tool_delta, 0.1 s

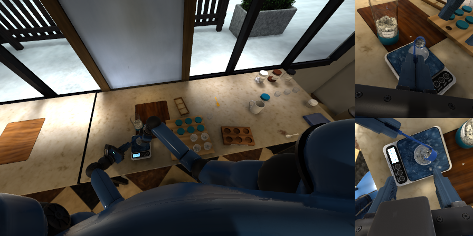R -214 763 328, -42 91 0, -1 0 100, 66. L -318 796 300, 46 45 77, 85 4 -53, 6. Base. Head -10 57. Camera 922, 0 84 54, 100 0 0

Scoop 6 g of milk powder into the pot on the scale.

R500500500 L481501504500523497494 B500500500 E500500
